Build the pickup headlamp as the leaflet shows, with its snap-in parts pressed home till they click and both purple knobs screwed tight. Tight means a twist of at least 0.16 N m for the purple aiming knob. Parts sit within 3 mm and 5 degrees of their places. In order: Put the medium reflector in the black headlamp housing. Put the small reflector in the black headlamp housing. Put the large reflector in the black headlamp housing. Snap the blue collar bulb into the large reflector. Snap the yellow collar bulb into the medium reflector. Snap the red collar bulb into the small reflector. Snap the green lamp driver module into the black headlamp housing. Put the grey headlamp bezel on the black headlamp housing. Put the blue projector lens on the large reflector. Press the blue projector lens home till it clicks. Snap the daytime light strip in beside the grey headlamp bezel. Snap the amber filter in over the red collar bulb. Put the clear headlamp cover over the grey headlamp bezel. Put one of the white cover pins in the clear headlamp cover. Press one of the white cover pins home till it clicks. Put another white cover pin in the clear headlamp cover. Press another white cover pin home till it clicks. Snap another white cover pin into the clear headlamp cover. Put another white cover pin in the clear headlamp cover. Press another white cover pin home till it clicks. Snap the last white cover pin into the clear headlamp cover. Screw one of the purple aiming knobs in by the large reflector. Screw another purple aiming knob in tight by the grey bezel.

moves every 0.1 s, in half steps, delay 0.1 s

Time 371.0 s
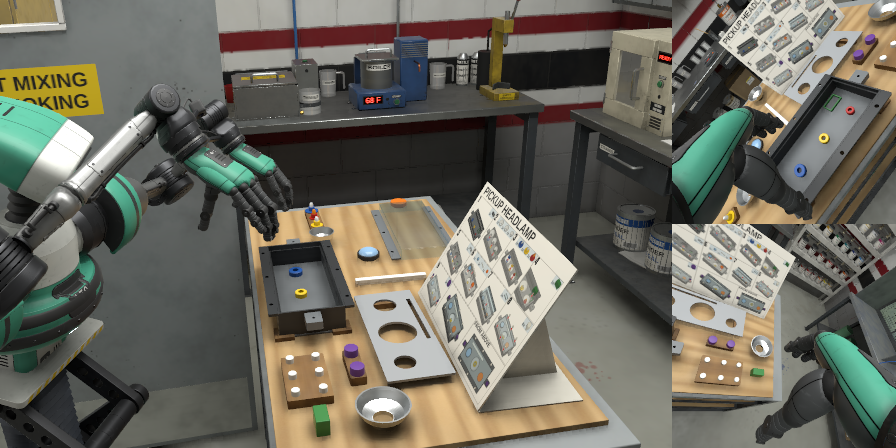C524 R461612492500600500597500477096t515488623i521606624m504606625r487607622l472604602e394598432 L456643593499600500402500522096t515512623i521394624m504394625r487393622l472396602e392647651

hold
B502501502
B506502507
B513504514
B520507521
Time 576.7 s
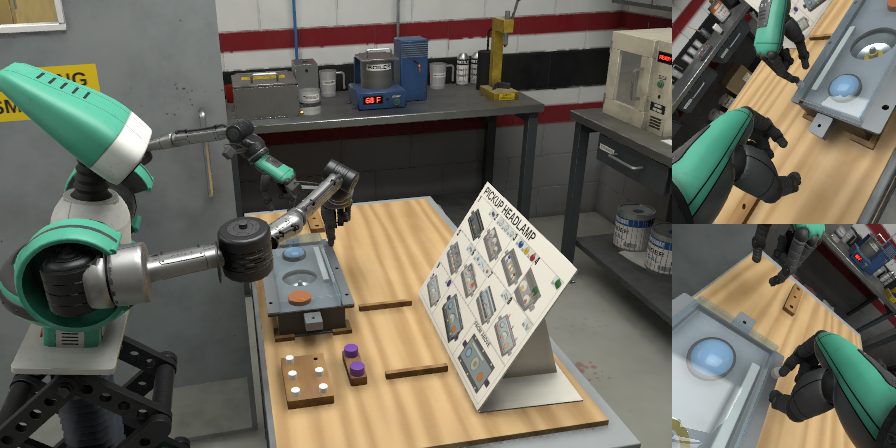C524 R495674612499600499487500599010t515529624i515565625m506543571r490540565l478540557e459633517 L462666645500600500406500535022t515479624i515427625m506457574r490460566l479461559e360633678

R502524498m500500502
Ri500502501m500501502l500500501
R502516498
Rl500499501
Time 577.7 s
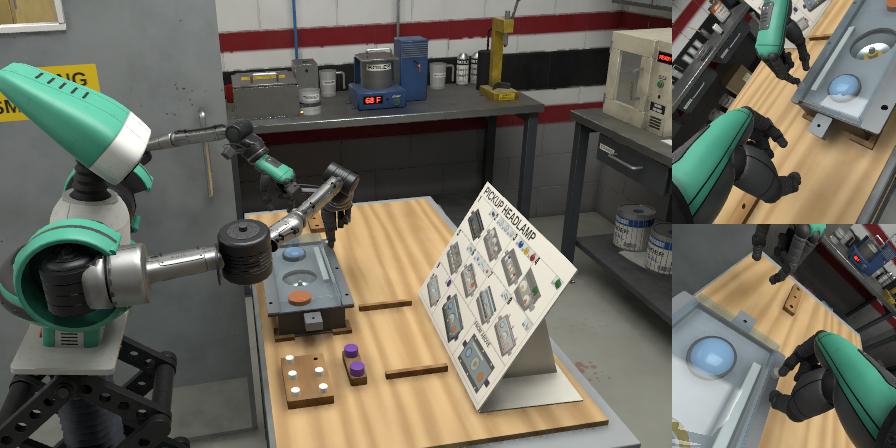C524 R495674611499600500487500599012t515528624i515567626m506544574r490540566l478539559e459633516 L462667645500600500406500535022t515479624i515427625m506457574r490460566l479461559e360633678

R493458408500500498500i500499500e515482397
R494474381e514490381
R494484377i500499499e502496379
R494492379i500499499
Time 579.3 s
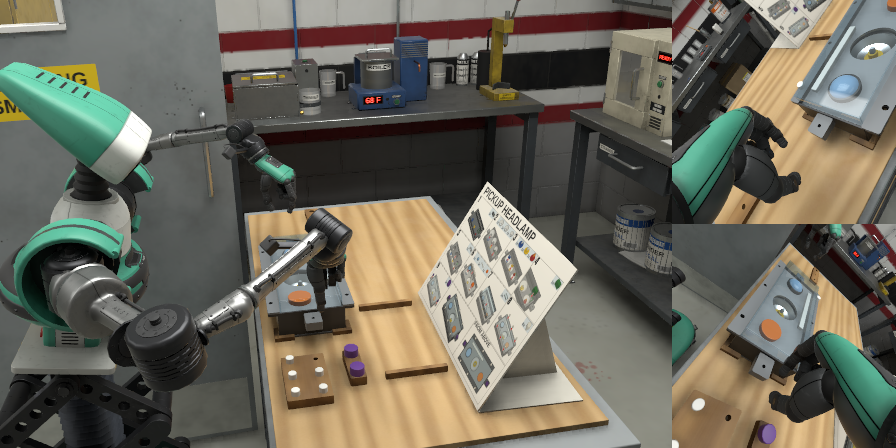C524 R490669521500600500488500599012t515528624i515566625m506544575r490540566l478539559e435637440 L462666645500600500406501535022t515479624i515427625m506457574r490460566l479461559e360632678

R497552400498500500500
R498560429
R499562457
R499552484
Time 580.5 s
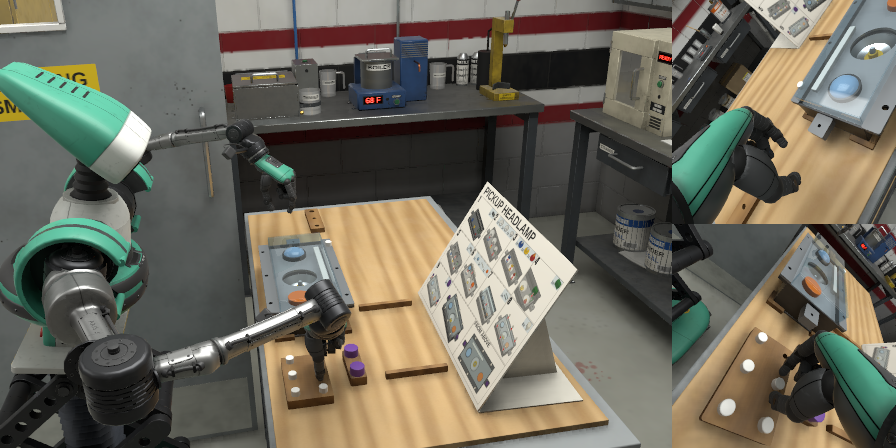C524 R489689502500600500488500599012t515528624i515566625m506544575r490540566l478539559e426641434 L462666645500600500406500535022t515479624i515427625m506457574r490460566l479461559e360632678

Rt500504500i500496500
hold
hold
Rt500503500i500496500
Rt500503500i501496500
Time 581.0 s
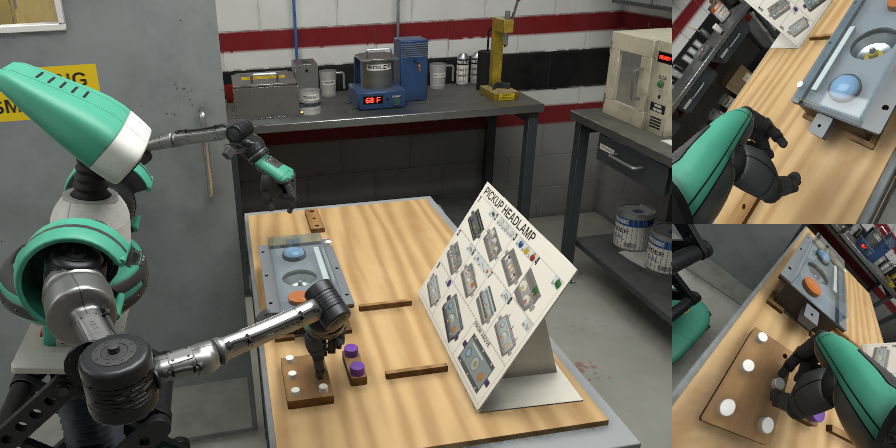C524 R489689502500600500488500599006t515532624i515562625m506544575r490540566l478539559e426641434 L462666645500600500406500535022t515479624i515427625m506457574r490460566l479461559e360632678

Rt500503500
Rt500500499i500499500
Rt500504499i500495499m500500498r500500499l501500499
Rt501507498i501493498m500500497r500500497l501500497
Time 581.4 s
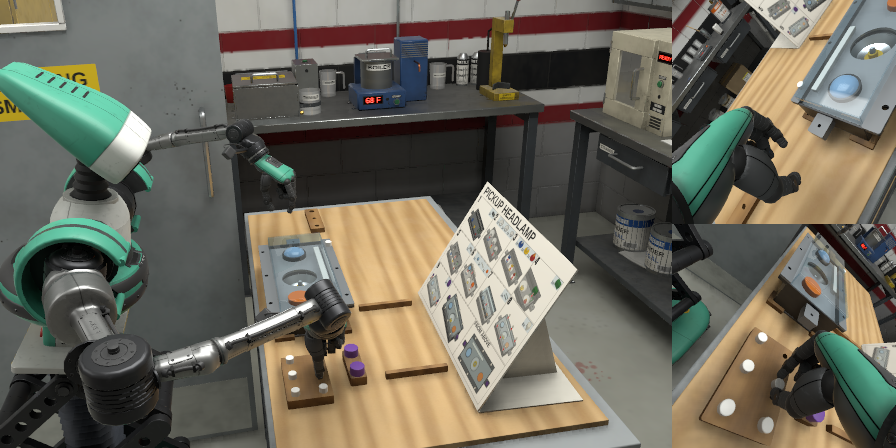C524 R489689502500600500488500599005t515532624i516560626m506544574r490540566l479539559e426641434 L462666645500600500406500535022t515479624i515427625m506457574r490460566l479461559e360632678

Rm500500497
Rt500508498i501493497m500500497r500500497
Rm500500497r500500497l501501498
Ri501493498m500500497l501501498
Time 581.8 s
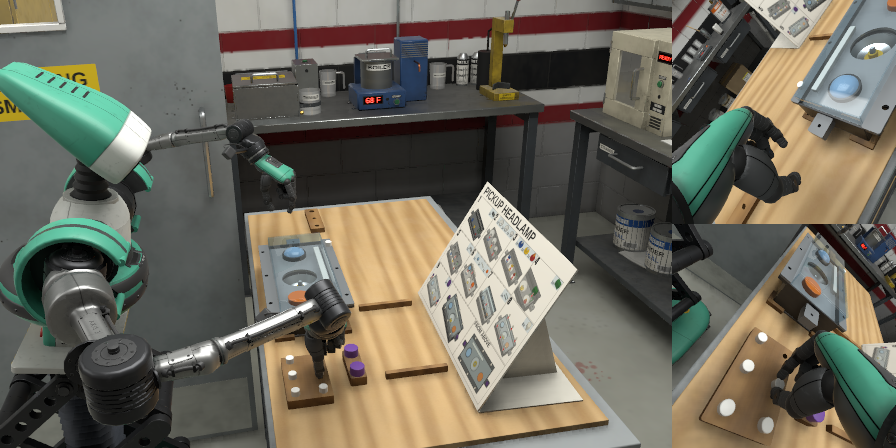C524 R489689502500600500488500599003t515533624i516559625m506544571r490540562l479539556e426641434 L462666645500600500406500535022t515479624i515427625m506457574r490460566l479461559e360632678

Rt501508498m500500497r500500497l500501498
Rm500500497r500500497l500500498
Ri501492498m500500497l500500498
R500490500
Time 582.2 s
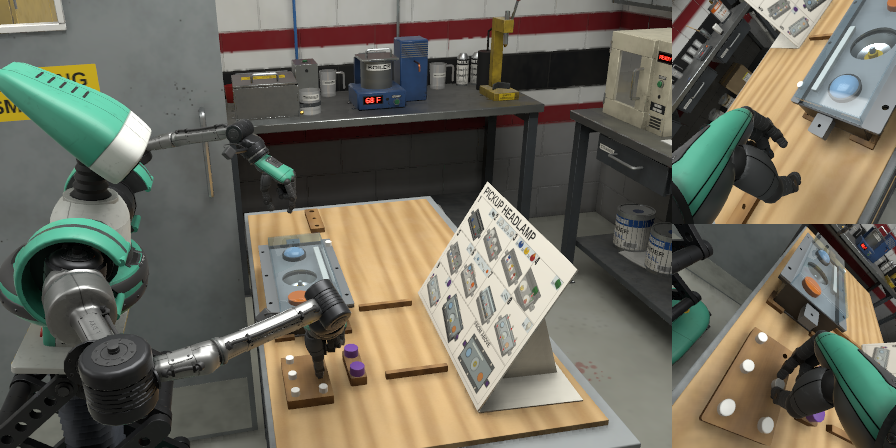C524 R489689502500600500488500599003t515534624i516559625m507544567r490540559l479540553e426641434 L462666645500600500406500535022t515479624i515427625m506457574r490460566l479461559e360632678

R498478500m500500497r500501498l500501498
R498468500
R500462502
R502446512m500501498r499501499l500501499e511484506
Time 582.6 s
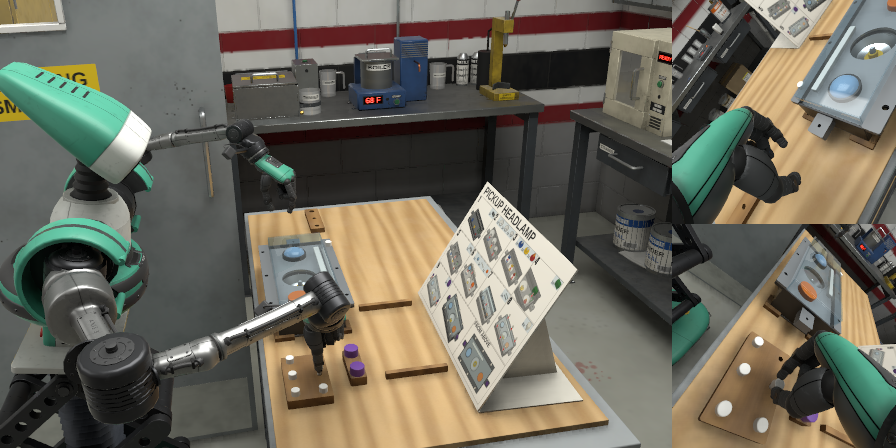C524 R489684502500600500488500599003t515533624i516559626m507544564r490541557l479541551e426640434 L462666645500600500406500535022t515479624i515427625m506457574r490460566l479461559e360632678

R504432527
R504434558
R506446584r500502499
R509458603
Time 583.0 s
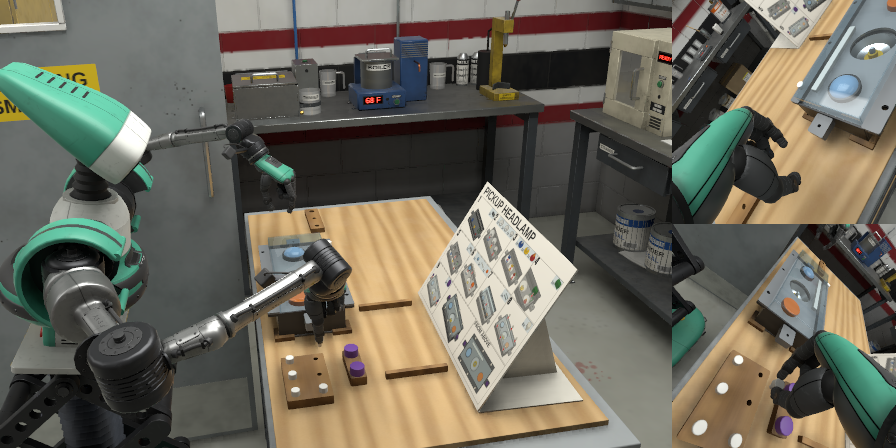C524 R490672513500600500488500599004t515533624i516559626m507545563r490542556l478542551e433637438 L462666645500600500406500535022t515479624i515427625m506457574r490460566l479461559e360632678

R512466608e564488555
R512474610e563486561
R512478610502500500500e558488565
R510482611e555490570
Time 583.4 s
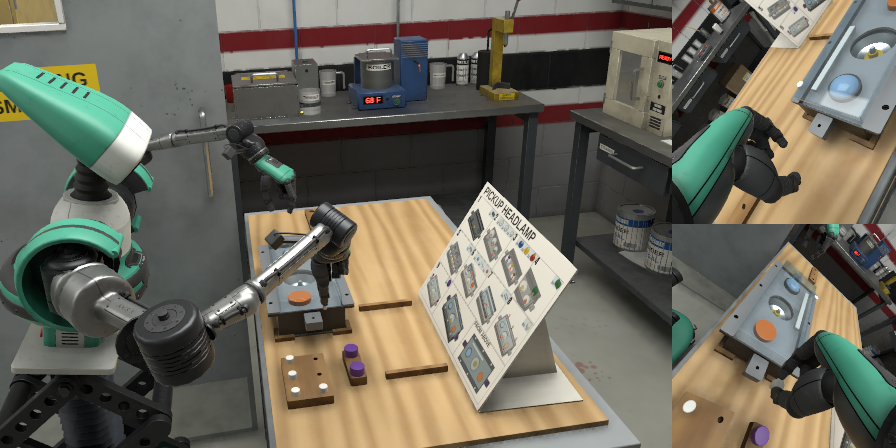C524 R493666535500600499488501599004t515533624i516559626m507545562r490543556l478542551e445635450 L462667645500600500406500535022t515479624i515427625m506457574r490460566l479461559e360633678

R512486611e552488576
R512488611e547488581
R512492611e543490584
R511496613e538490590
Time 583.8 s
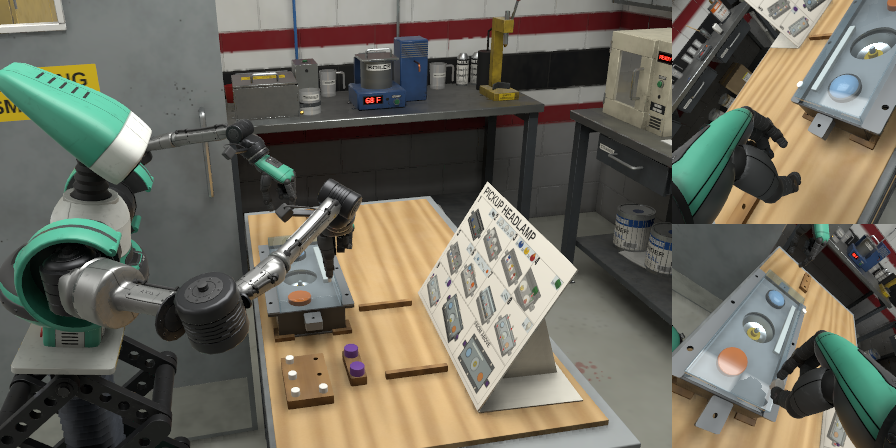C524 R495663554499600499488501599004t515533624i516559626m507545562r490543556l478542551e453633463 L462666645500600500406500535022t515479624i515427625m506457574r490460566l479461559e360633678

R512504611e533494593
R512510610e525496593
R511522603502500500500e519504592
R509536577e511512569
